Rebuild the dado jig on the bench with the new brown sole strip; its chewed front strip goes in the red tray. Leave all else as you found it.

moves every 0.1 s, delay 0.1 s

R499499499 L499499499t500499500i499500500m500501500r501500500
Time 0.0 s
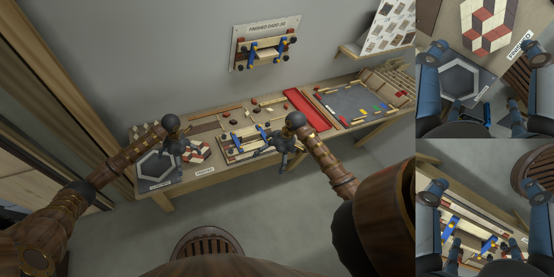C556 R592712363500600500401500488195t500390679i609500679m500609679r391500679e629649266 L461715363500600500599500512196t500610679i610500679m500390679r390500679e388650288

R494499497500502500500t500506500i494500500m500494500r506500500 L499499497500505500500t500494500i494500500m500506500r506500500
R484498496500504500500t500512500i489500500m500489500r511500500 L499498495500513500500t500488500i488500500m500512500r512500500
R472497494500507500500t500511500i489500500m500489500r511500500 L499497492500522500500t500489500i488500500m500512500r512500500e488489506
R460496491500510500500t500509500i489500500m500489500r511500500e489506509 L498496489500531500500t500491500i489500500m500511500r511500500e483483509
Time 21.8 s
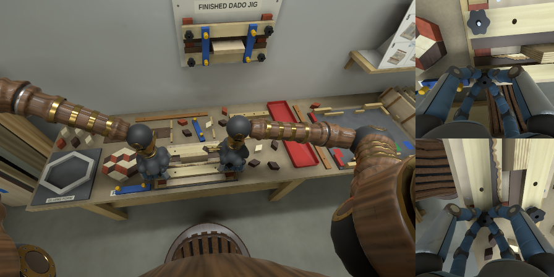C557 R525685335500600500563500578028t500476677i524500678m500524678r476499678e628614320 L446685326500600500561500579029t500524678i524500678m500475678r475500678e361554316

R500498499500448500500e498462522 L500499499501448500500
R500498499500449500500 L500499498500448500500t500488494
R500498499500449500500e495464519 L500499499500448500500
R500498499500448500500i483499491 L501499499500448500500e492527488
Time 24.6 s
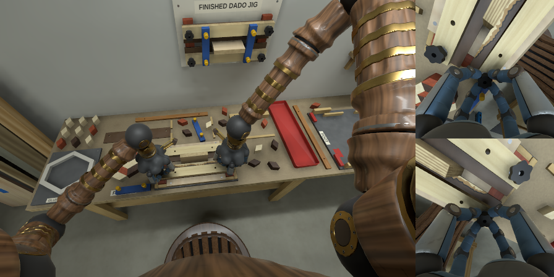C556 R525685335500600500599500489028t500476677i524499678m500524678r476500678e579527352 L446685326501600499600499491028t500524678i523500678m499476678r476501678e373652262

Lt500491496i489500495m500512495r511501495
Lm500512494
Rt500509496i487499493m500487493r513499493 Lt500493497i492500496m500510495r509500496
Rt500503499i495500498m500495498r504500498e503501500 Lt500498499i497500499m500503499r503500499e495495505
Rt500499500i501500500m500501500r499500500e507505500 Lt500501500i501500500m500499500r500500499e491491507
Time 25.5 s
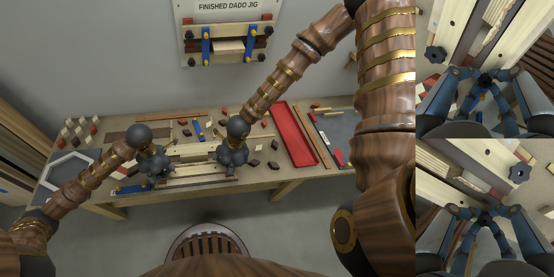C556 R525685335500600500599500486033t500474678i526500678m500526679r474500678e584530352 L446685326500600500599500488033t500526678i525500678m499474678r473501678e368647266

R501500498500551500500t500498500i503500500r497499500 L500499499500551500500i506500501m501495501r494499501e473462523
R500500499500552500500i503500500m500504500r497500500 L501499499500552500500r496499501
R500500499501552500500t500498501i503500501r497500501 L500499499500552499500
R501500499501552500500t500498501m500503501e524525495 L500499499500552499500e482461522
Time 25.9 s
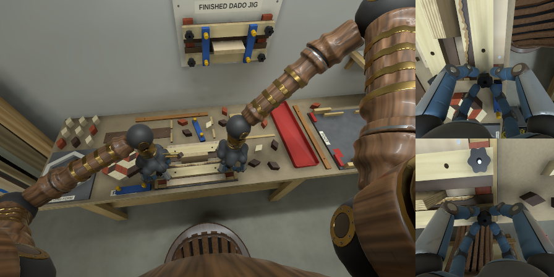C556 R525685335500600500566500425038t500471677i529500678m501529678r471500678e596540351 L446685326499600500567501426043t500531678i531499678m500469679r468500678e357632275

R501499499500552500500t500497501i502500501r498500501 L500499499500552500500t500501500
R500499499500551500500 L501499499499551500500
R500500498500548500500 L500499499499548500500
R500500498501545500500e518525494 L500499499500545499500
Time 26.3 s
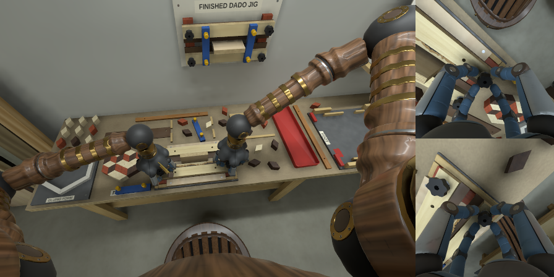C556 R525684335500600500492500400044t500468678i531500679m501532678r469500678e607551348 L446685326499600500494500400044t500532678i532499679m500468679r468500679e351615285

R500500499501543500500 L500499499500543499500e496477511
R500500499500546500500 L500499499499546500500
R501500499500550500500e516527491 L500499499500550500500e500484510
R501500499500552500500 L500499500500551500500e499467518
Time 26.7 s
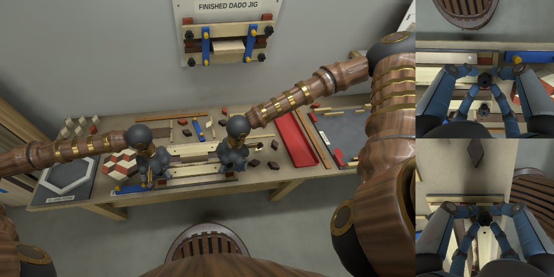C556 R525685335500600500430500428044t500468679i532500679m501532679r468500679e615563345 L446685326500600500432500427045t500532678i532499679m500468679r468500679e349603291

R500499499500552500500 L500499499500551500500
R500499499501551500500 L500499500500552500500
R500500499501551500500e513531488 L501499499500552500500
R500500499500552500500 L500499499500552500500
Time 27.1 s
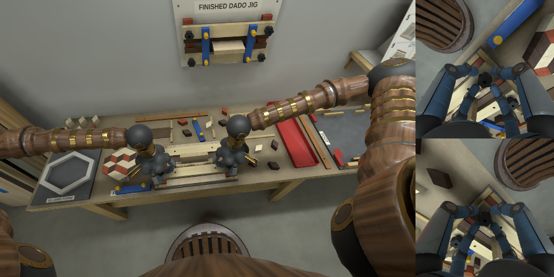C557 R525685335500600500400500499044t500468679i532500679m501532679r468500679e622576340 L446685326500600500400500497045t500532678i532499679m500468679r468500679e349589299

R500500499500552500500e509531487 L500499499499552500500
R500500499500552500500 L500499499499552500500
R500500499500551500500 L500499499500551500500e509468516
R501500499501551500500 L500499498500551500500
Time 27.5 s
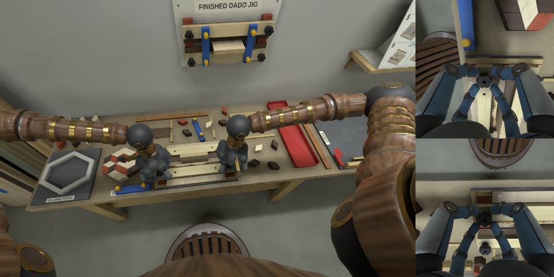C557 R525685335500600500430500571044t500468679i532500679m501532679r468500679e626590333 L446685326500600500428500570045t500532678i532499679m500468679r468500679e352574306

R501499498501552500500e504534482 L500499499500552500500
R500499498500550500500 L500499499500550499500
R500500499500545500500e499524488 L500499499500545499500
R499500499500543500500e498517492 L500499499500543500500
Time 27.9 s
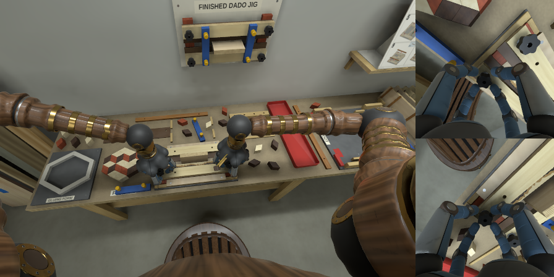C556 R525685334500600500500500600044t500468679i532500679m501532679r468500679e629605325 L446685326500600500498500600045t500532678i532499679m500468679r468500679e357561313

R500500499500545500500 L499499499500545500500
R500500499500549500500 L500499499500549500500e520473514
R500499499501551499500 L500499499500551500500
R500499499501551499500e491535480 L500499499500551500500
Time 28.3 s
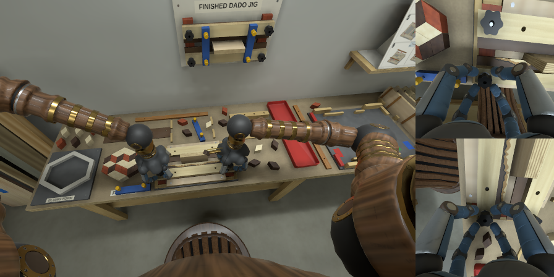C557 R525685334499600499565501576044t500468679i532500679m501532679r468500679e629617318 L446685326500600500563500578045t500532678i532499679m500468679r468500679e364550318

R500500499500536500500 L500499499500536500500
R500500498500515500500 L500499499500515500500
L499500499
R499499499
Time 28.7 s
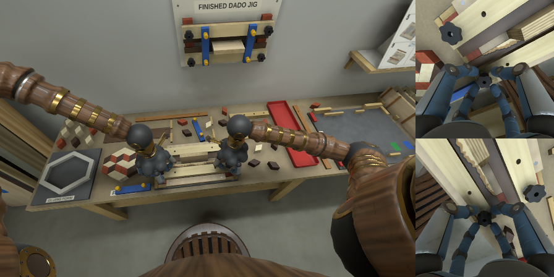C556 R525685335500600499594501533044t500468679i532500679m501532679r468500679e626628311 L446684326500600500593500535045t500532678i532499679m500468679r468500679e370543322

Ri499500500m499500500 Li499501500m500501500
Rt500506500i493500500m499494500r506500500 Lt500494500i494501500m500507500r506500500
Rt500511500i488500500m500489500r511500500 Lt500489500i489500500m500512500r511500500
R500499499500499500500t500512500m500489500r512500500 L501499499500499500500t500489500i488500500m500511500r512500500
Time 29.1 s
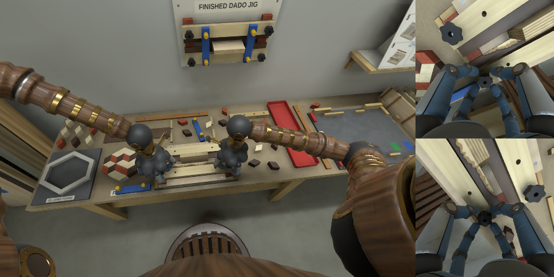C556 R525685335500600500594500534042t500469679i530500679m500531679r469500679e626627311 L446685326500600500593500536042t500531679i531500679m500470679r469500679e370543321

R500499499500498500500t500501499i496500498m500497498r503500498 L500500499500498500500t500499499i497500498m500504498r503500498
R500500499500483500500t500503496i492500494m500494495r505500495 L500500499500483500500t500498497i494500495m500508494r506500495
R500501499500462500500t500506495i487500492m500490493r510500493e505471520 L500500499500462500500t500494495i489500492m499514491r512500492
R500499499500450500500t500507496i487499493m501489494r511500494 L500499499500451500500t500492496i488499494r513501493
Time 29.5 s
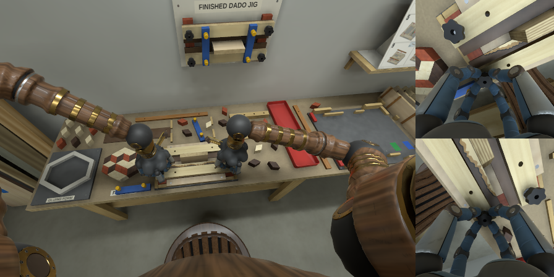C556 R525685335500600500590500544031t500474679i525500679m499525678r475500678e626625313 L446685326500600500589500546031t500525678i525501678m501475679r474500679e369544321

R500498498500448500500t500507497e504461525 L500499499501448500500
R500498498500448500500r511501495 L501498499501448500500
R500498499500448500500e500462522 L501498499500448500500t500494497
R500498499500449500500i488498494 L500499499500448500500
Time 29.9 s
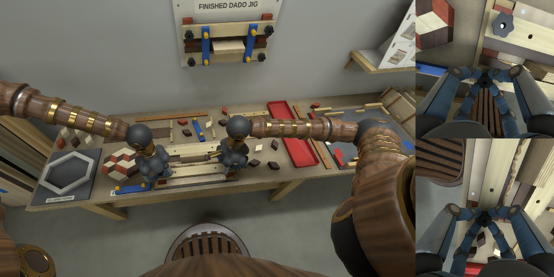C557 R525685334500600500533500594029t500475678i524501678m499524677r476500677e628609323 L446684326500600500532500595029t500524677i524501678m501476678r475500678e360556315

R500499499500449500500m502489495e498482510 L500499499500448500500e488527488
R500499499499448500500e495464519 L501499499500448500500
R500498499499448500500 L501499499500448500500
R500498499500448500500e491460519 L500498499501448500500
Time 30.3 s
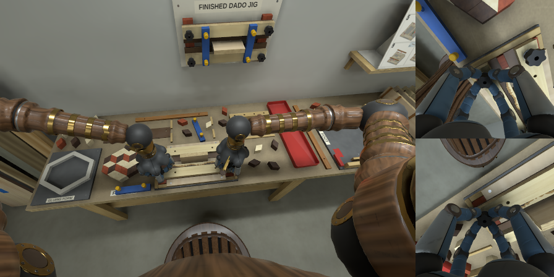C556 R525685334500600500457500590029t500476678i524500678m499524677r476500678e627595331 L446685326500600499454501589029t500524677i524501678m501476678r475500678e354568309

R500499499500448501500 L500499499501449501500
R501498499500448500500 L501499499500449501500
R501498499500448500500e487467514 L501499499500448500500i489498495m497513494
R500499499500448500500 L500499499500448500500
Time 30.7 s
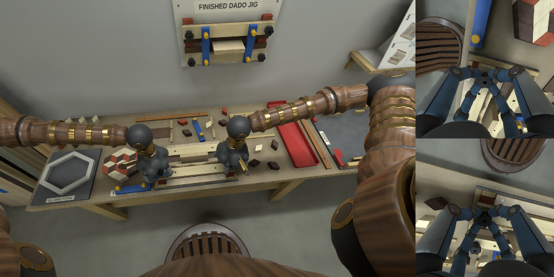C557 R525685334500600500405500532029t500475678i524500678m499524677r476500678e623579338 L446685326500600500405500531029t500524677i524501678m501476678r475500678e350583302

R500498499500448500500e484468513 L500499499500448500500e498531484
R500498499500448500500t500507496i488497494m502490495 L500499499501448500500
R501499499500449500500 L500499499501448500500
R501498499500449500500e479469510 L500499499500448500500
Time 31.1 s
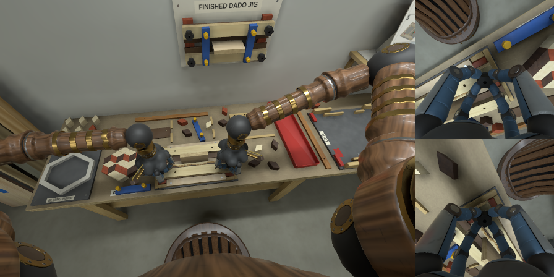C557 R525685334500600500411500455029t500475678i524500678m500524677r476500678e616565344 L446685326500600500412500453029t500524677i524500678m500476678r475500678e348597294

R500498499500448500500 L500499499500448500500
R500499499500448500500 L500499499500448501500e507533484
R501498499500448500500 L500499499500448501500
R501498500500448500500 L500499499500449501500
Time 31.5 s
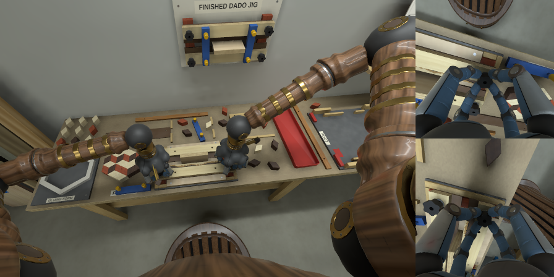C557 R525685334500600500469500405029t500475677i524499678m500524677r476500678e608553348 L446685326500600500472500404029t500524677i524500678m500476678r475500678e350613285

R501498499500448500500e475474505 L500499499501449500500
R501498499501448500500 L500499499501448500500e516536481
R500498499501448500500 L500498498500448501500
R500498499500448500500 L500498499500448501500
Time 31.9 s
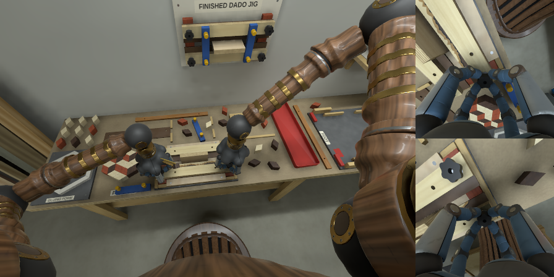C557 R525684334500600500546500411029t500475678i524499678m500524677r476500678e598541350 L446684326501600500548500412029t500525677i524500678m500476678r475500678e356629276

R500498499500448499500e467474503 L501499499500448501500e526536480
R500498499500447499500 L501499498500447500500
R500499499500458500500 L501499498500458500500
R500499499500480500500 L501499498501480501500
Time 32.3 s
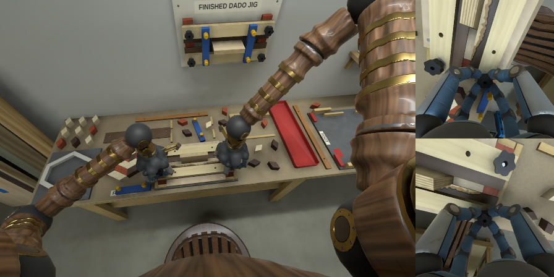C557 R525685334500600500596500472029t500475677i524499678m500524677r476500678e584531352 L446685326501600499597499474029t500525677i524500678m500476678r475501678e367646265

hold
hold
Rt500506497i490498495m501493496r508500496 Lt500495497i492499496m498509495r509501496e494493508
Rt500502499i497499498m500498499r503500499e508504499 Lt500498499i497500499m499503499r503500499e490489510
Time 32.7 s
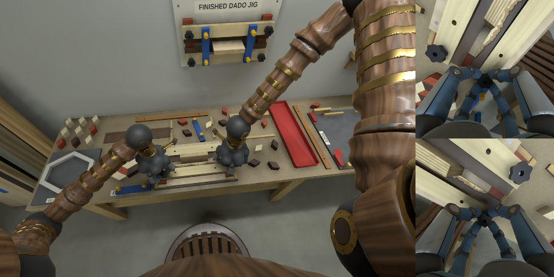C557 R525685335500600500599500489029t500475677i524499678m500524677r476500678e582529352 L446685326500600500600500491029t500525677i524500678m500476678r475501678e370650263

R500498499500501500500t500499500i501500500m500501500r499500500e513508500 L500499499500501500500t500501500i501500500m500499500r499500500e491489509
R500498499500505501500t500498500i501500500m500501500r499500500e514509500 L501499499500505500500t500501500i501500500m500499500r499500500e490487509
R500499499500523501500t500498500i501500500m500501500r498500500 L500499499500523500500t500502500i502500500m500498500r498500500e482477515
R501499498500543500500t500497500i502500500m500502500r498499500 L500499499500543500500t500502500i502500500m500498500r498500500
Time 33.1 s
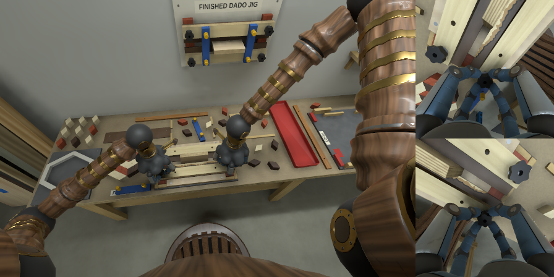C556 R525684335500600500599500486033t500474678i526499678m500526678r474501678e586531352 L446684326500600500599500488032t500526678i525500678m500474679r474501678e366645267

R501499499500551500500i503500499m499502499r497499499 L500499499499551500500t500504500i504500500m501497500r496500500
R501500499500552500500i503500500 L501499500499552499500r498500500e478461523
R501500498500552500500t500498500i504500500m500503500r497500500 L501499499500552499500i504500500m500496500r497499500
R500500498501552500500t500498501m500503501r497500501 L500499499500552499500t500502501
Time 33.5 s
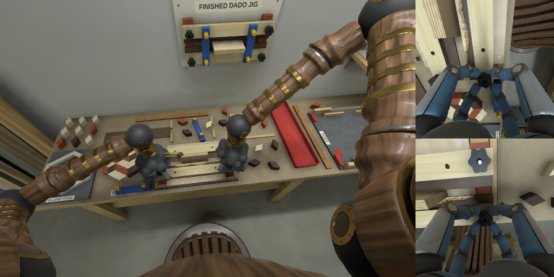C556 R525684335500600500566500425037t500471678i529499678m500528677r472500677e598541350 L446684326499600500567500426039t500530678i529500678m500472679r471501678e356629276

R500500498501552500500t500498501m500503501 L500499499500551500500i502500500m500497500e487462522
R500500499500551500500t500498501i501501501m500502501r498500501 L500499499500551500500m500498500r499500501
R500500499500548500500e518525494 L501499499499549500500
R501500499500545500500 L500499500499545500500r499500500e495478512
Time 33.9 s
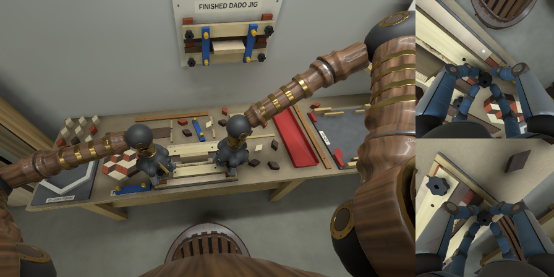C556 R525684334500600500492500400042t500469678i531499678m500531678r469500678e609553348 L446684326500600501494501400044t500532679i531500678m500468679r469500678e350612286

R501500499500543500500 L500499499500543499500i501500501
R500500499501546500500 L500499498500546499500
R499499499501550500500e514526492 L500499499500550500500
R500500499500551500500 L500500500500551500500
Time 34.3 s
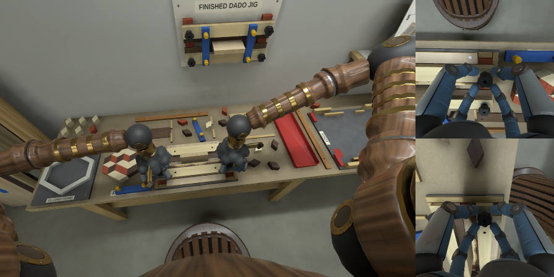C556 R525684335500600500430500428044t500468679i532500679m500532678r468500678e616565344 L446684326500600500432500427045t500532679i532500679m500468679r468500678e348601291

R500500499500552500500 L500499500500551500500
R501500499500552500500e512531488 L500499499500552500500
R500499499500551500500 L501499498500552500500
R500499499500551500500 L500499498500552500500e508466519
